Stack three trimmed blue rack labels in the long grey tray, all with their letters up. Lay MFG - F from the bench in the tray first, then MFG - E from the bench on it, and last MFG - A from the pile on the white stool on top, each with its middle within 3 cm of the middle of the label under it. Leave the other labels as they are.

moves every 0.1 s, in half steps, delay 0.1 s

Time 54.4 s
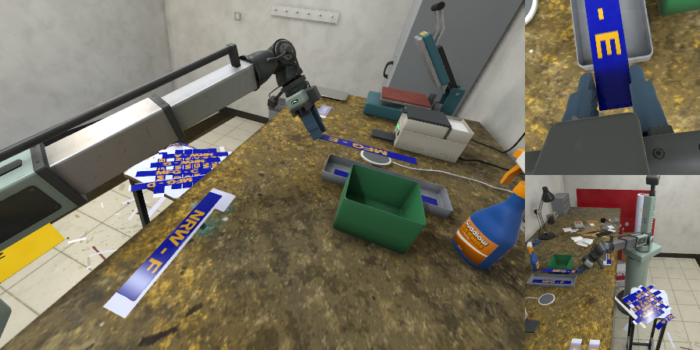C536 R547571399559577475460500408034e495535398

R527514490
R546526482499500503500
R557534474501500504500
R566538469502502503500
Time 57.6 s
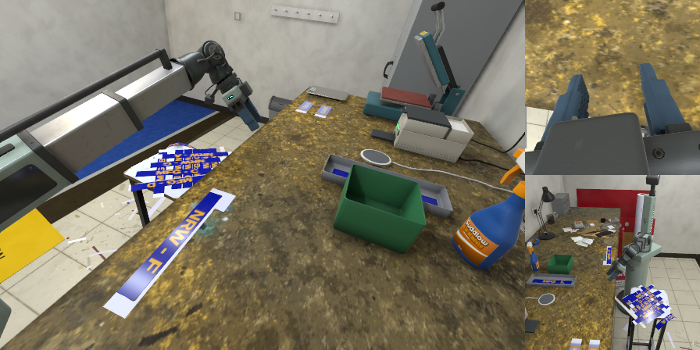C536 R497578425564577493490499400052e447542410

R381518559497486499500
R383524558496486501500
R381530559496486501500
R381534559494488502500
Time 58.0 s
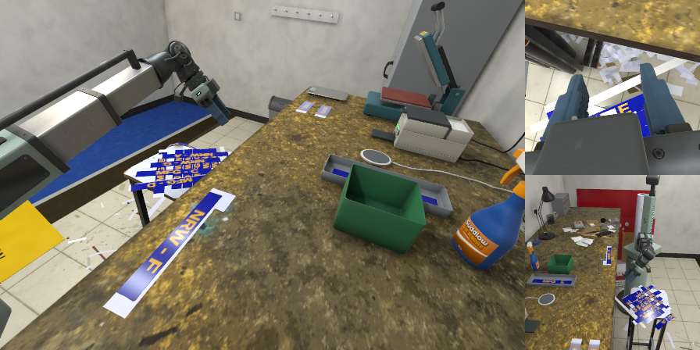C536 R471583438565576498501497400052e424547418

R387538557494488502500
R387542557493488500500
R384544557493488500500
R385544559492488503500
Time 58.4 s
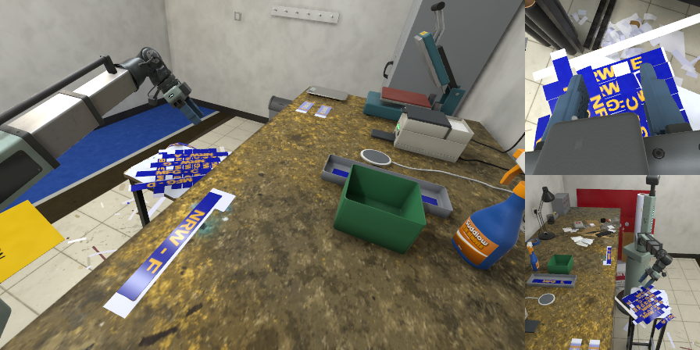C536 R447592451565576499509491401052e402555428

R387542557492488503500
R385544559493488500500
R388546555493488500500
R388550555493488500500
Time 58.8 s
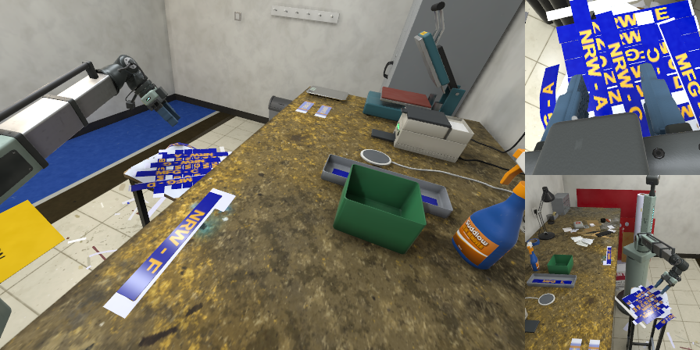C536 R422601463565576501518485403052e381563438

R395562552494490499500
R402574548494492499500
R418586539496494498500
R431594533498496497500
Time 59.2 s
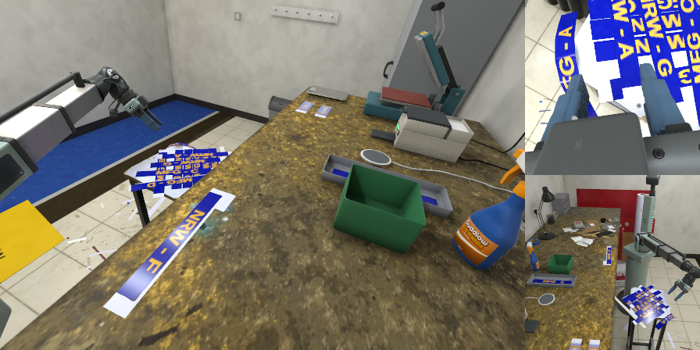C536 R401617473566575501523481405052e362577447

R447598525499496496500
R454604521499498496500
R462602515499500496500
R469596515501500494500
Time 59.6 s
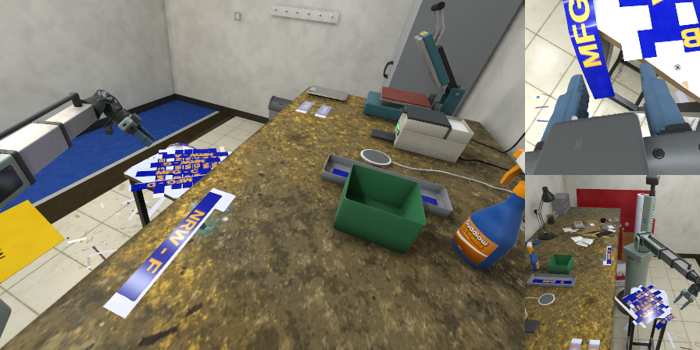C536 R391639478569572502524479405052e352597452

R478572510499498496500
R483548507
R492524503500500500500
hold
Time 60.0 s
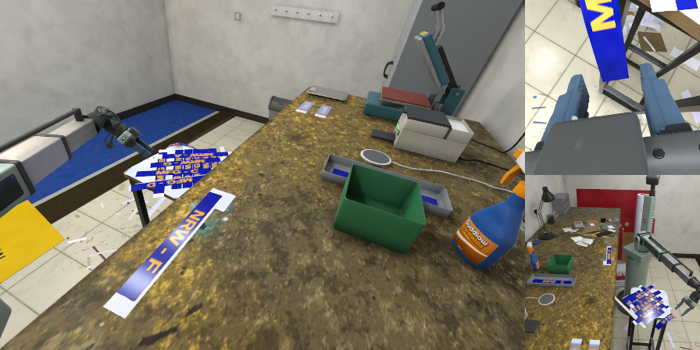C536 R387650479571570502524479405052e348608453

hold
hold
R514504503
R527508504
R537514505
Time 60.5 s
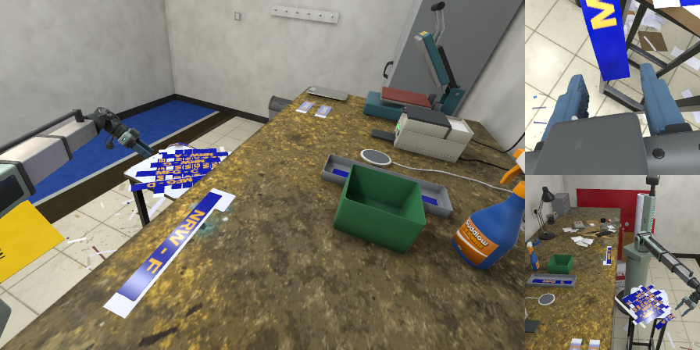C536 R388650479571570502524479405052e349608453

R537518505
R531520504
R523518502502500499478
R513512501
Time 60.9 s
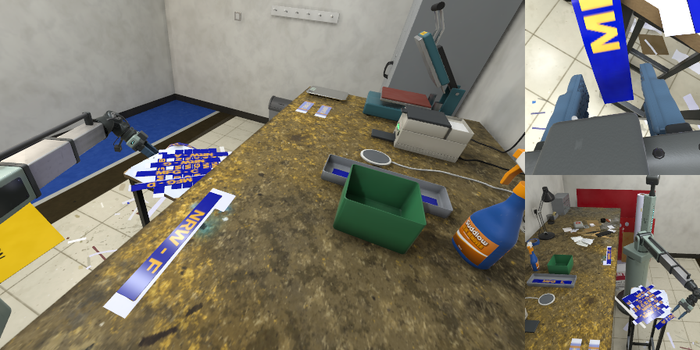C536 R396655480571570502524479405052e356612454

hold
hold
hold
hold
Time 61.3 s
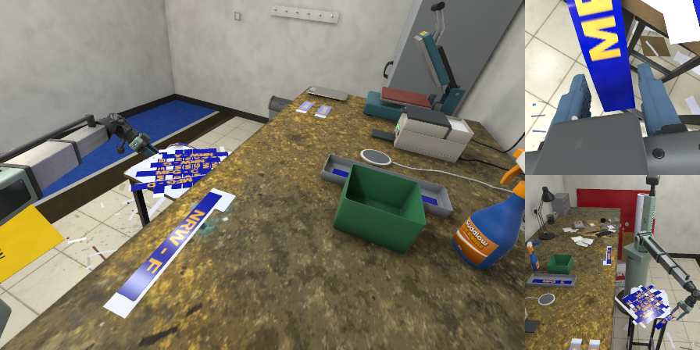C536 R397656481571570502524479405039e356613454

hold
hold
R500500500500500500494
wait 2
R500482500
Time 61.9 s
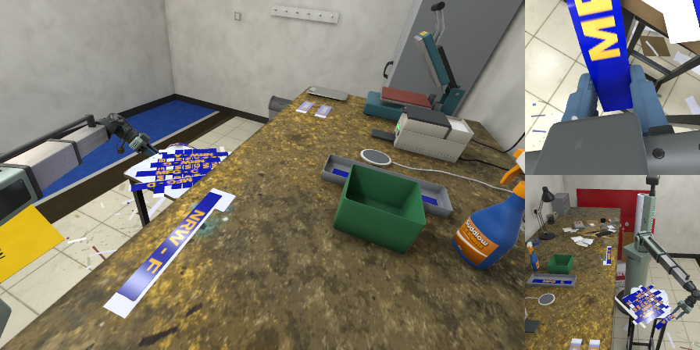C536 R397656481571570502524479405035e356613454

R500460500
R499432498
R501408497
R503394498
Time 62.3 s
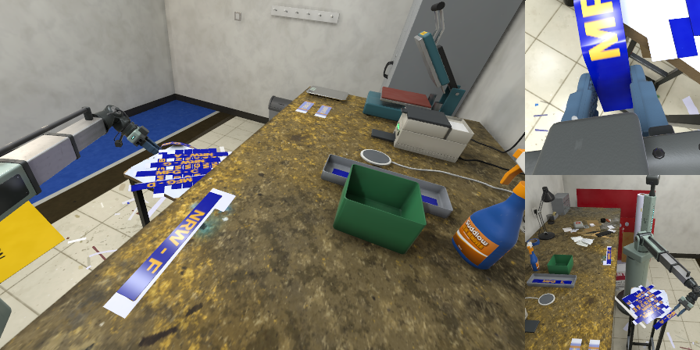C536 R397642480571570503524479405035e356601454

R509384496500500500500
R516384492503502501500
R525382486504502502500
R537382480505504504500
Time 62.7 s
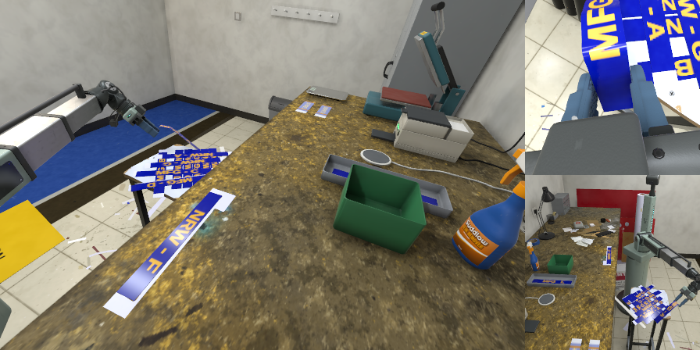C536 R400617479570571503524481405035e359578452

R548382475507506503500
R555384471508506502500
R558388469508506504500
R563388468509508506500
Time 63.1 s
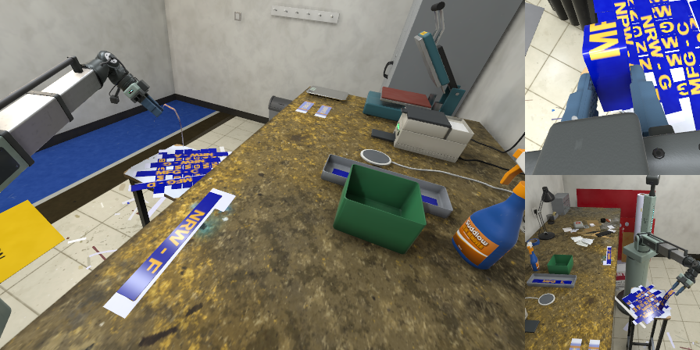C536 R412592473568574504520487403035e370556446

R565386467509508503500
R565392467508508504500
R571394463508508504500
R579402460508508504500
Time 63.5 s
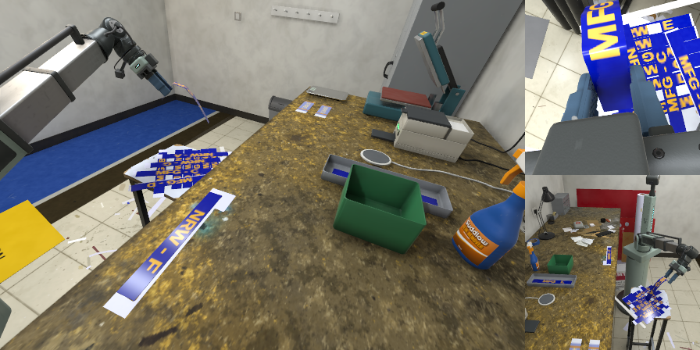C536 R426568465565576506515495401035e384533439

R587414455507510503500
R600428449506510501500
R605444445504510502500
R613462443503512501500
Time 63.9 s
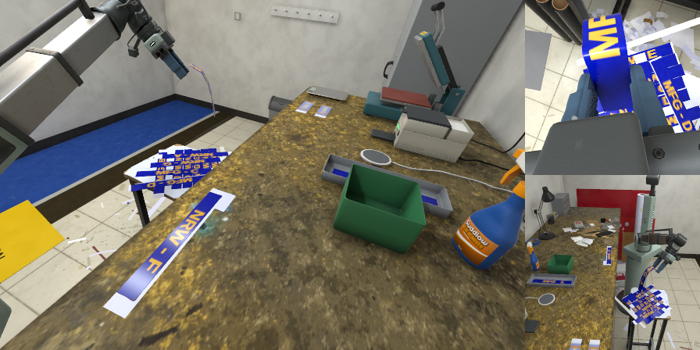C536 R443554456563577505509499400035e398521433

R615478441503512501500
R618492439500512500500
R616500440500512500500
R620504438500512500500
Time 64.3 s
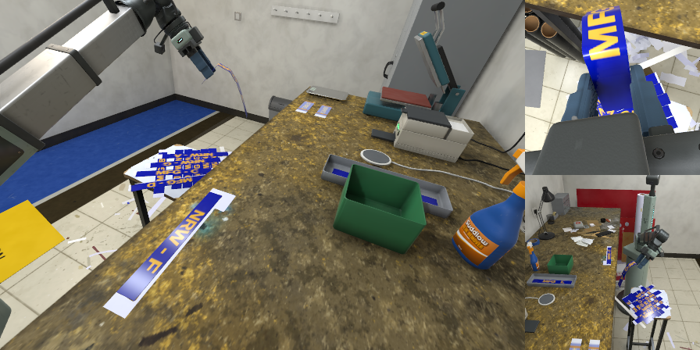C536 R472550442562578499499500400035e426516422

R616504440499512498500
R620506438499512498500
R616504440500512500500
R616504440500512500500
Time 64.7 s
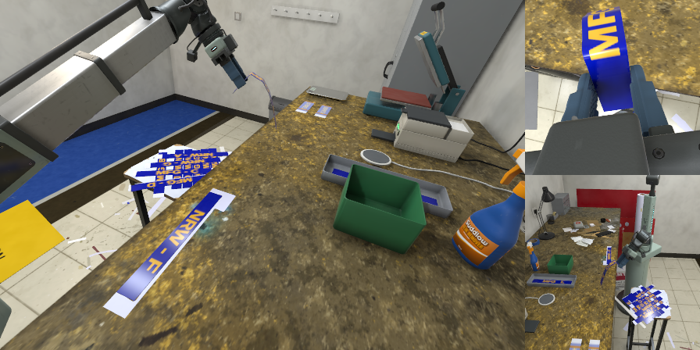C536 R497551428562578494490500400035e448517414

R616504440499512498500
R620504438499512498500
R616504440500512500500
R618506439502512499500
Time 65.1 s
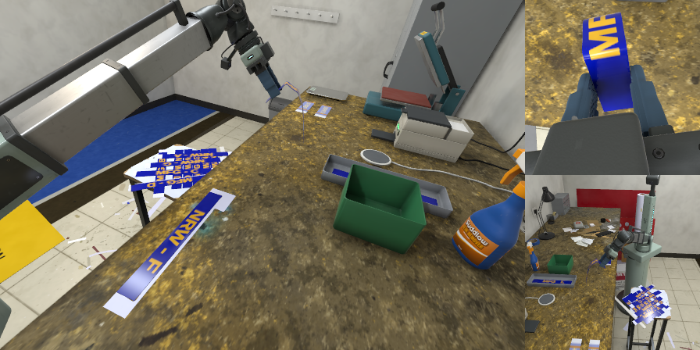C536 R522552416561578488481500402035e471517406

R618506439502512499500
R615504439499512498500
R615502441499510498500
R618504439500512500500
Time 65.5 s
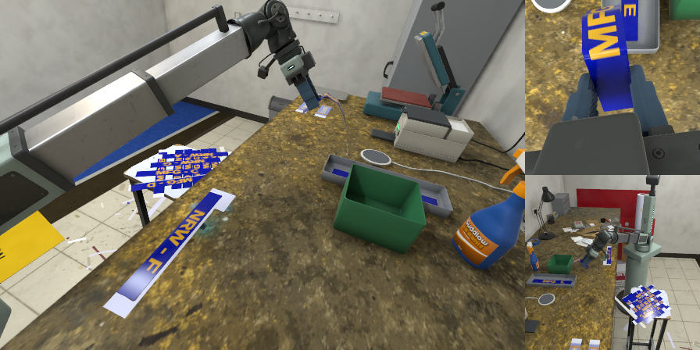C536 R547553403561578483473500404035e495518397

R618506439500512500500
R615504441500510500500
R614504440500510500500
R605504445499510498500
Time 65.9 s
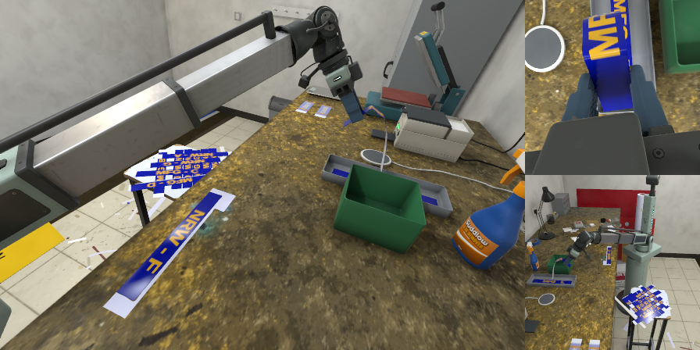C536 R572554389558578479465500406035e519518389

R595504452499510498500
R570502464500508500500
R544500476500504500500
R521500488
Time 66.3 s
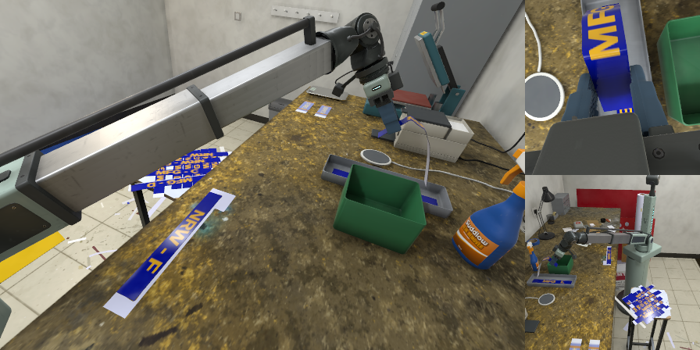C536 R588555381557578475460500408035e535518384

hold
R498500501
hold
hold
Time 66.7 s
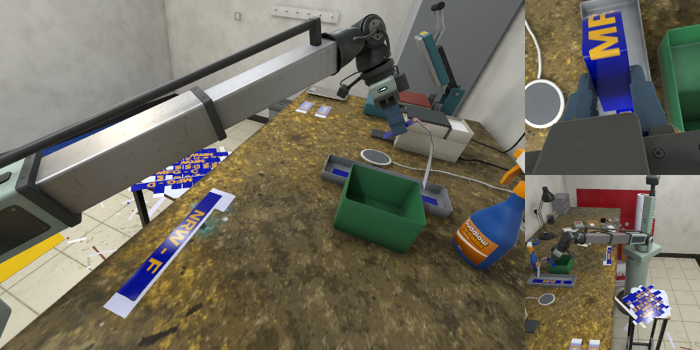C536 R589555381558578475460500408035e536519383

hold
R503516498501502502500
R506534498502502503500
R500552500503500508500
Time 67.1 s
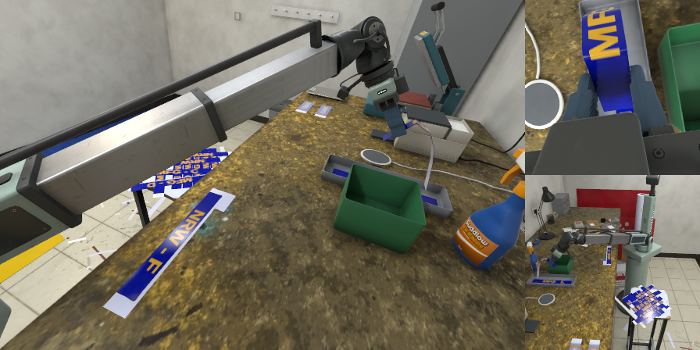C536 R590558381556579475459500409035e537521383

R491564504505498511500
R474562512508500516500
R457552519509500521500
R449550524510500522500
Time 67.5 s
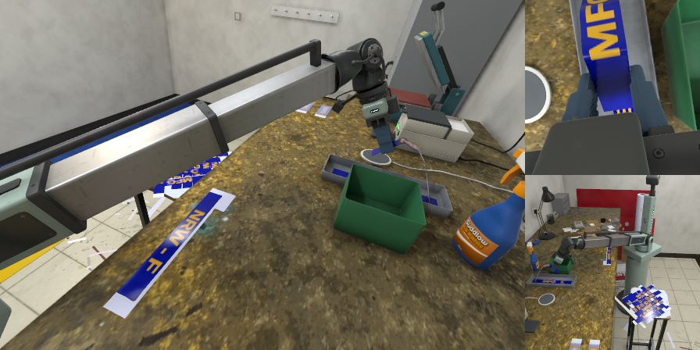C536 R585571383547586479460500409035e537529383

R448548522511500524500
R452548522512500526500
R457548519513500530500
R470546513514500532500
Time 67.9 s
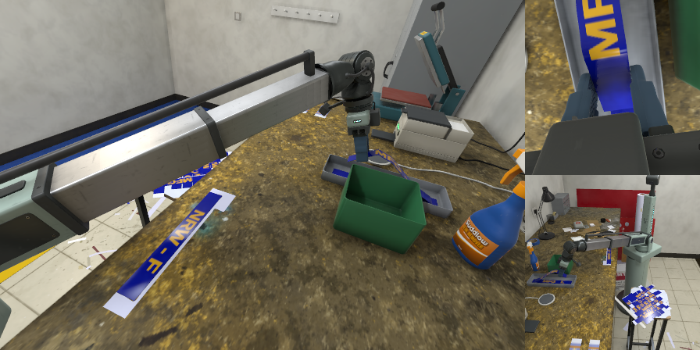C536 R574581387530594487460500409035e536534383

R481542508514500532500
R489540505511500528500
R493540504511500524500
R497538502509500518500
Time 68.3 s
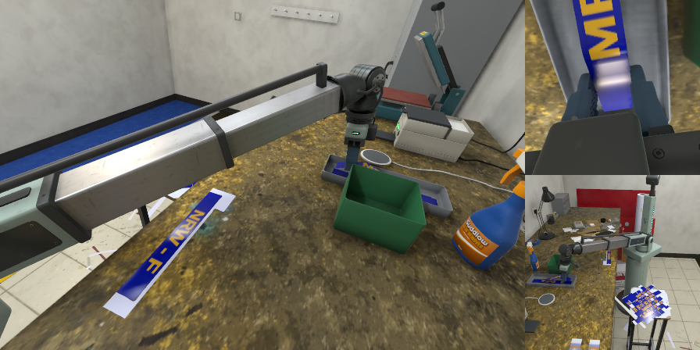C536 R571590389510599496459500409035e544540380

R498532501505500511514
R500520500
hold
hold
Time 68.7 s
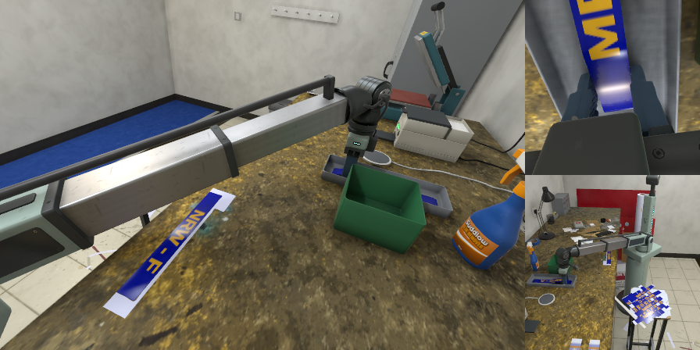C536 R571595389505600498459500409035e547543379

hold
hold
hold
hold
R500484500497500492500
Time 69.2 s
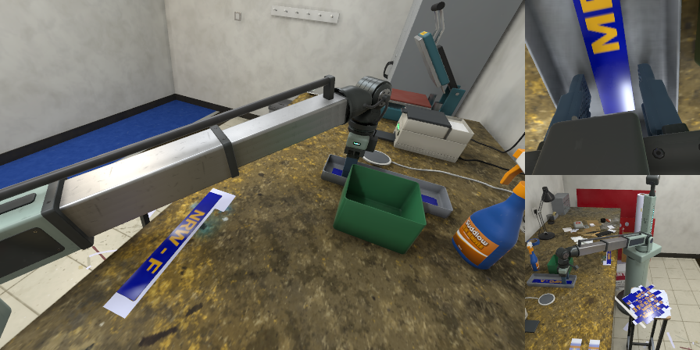C536 R571595389505600498459500409049e547543379

R500464500492500481500
R497440502486498468500
R490424507483496459522
R469420515484484458500
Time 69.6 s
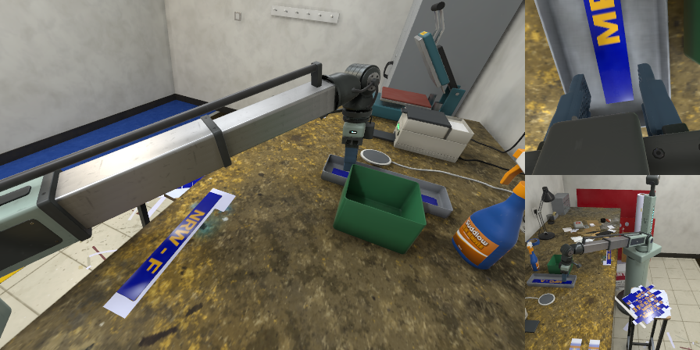C536 R570583389526596489461500408049e535535383

R445428526486472461500
R428434533490464466500
R421442540493460471500
R423450539497460473500
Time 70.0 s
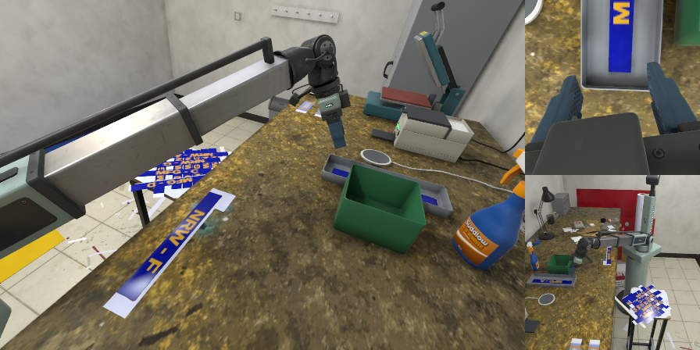C536 R556568396552585493485500401071e507528387

R428456536499462477500
R443464526500470481500
R463478520500480488500
R484488508
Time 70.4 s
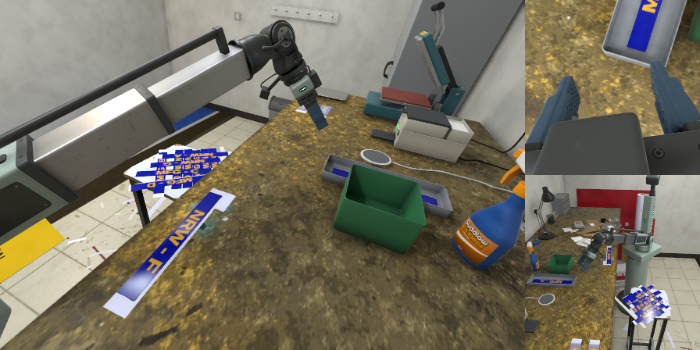C536 R544561402564577505508500400071e489526385

R495496503501498497500
R500500500
hold
R500500500
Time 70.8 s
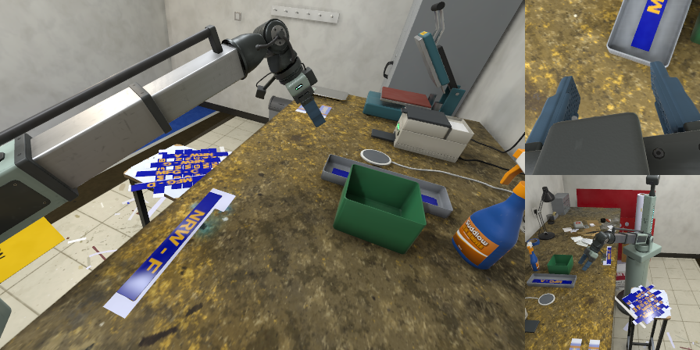C536 R543560403564576505509500400071e488526385

hold
hold
hold
hold
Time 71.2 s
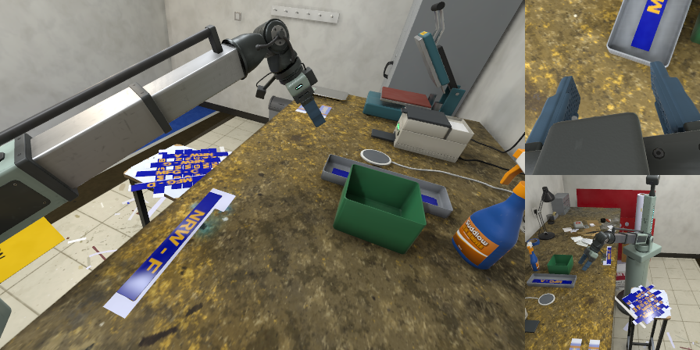C536 R543560403564576505508500400071e488526385

hold
hold
hold
hold
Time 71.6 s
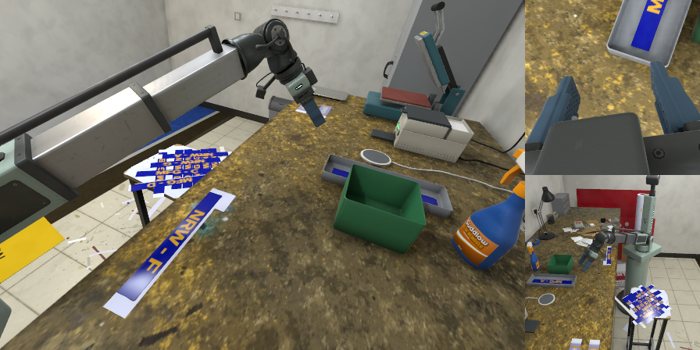C536 R543560403564576505508500400071e488526385

done
